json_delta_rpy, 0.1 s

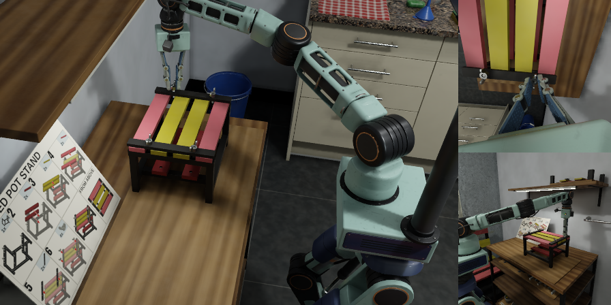R 620 -299 224, 0 0 -100, 94 35 0, 16. Base. Camera 278 1008 1064, 9 -77 -64, -99 -16 5

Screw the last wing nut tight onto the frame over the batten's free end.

{"arm": {"position": {"x": 0.0, "y": -0.1, "z": -0.4}, "grip": 0.06}}
